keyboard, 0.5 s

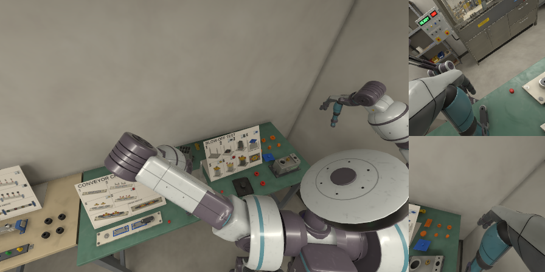R 697 672 793, 0 100 0, 6 0 100, 119, tips 21 -14 152, 30 130 154, 6 130 155. L -92 1051 448, -3 100 8, -32 -9 94, 60, tips 22 -3 153, 22 -113 155, 8 -54 93. Base. Camera 2012, 1 73 68, 100 -1 0

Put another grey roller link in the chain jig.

L> d26 f35 w6 k4 e15 l1
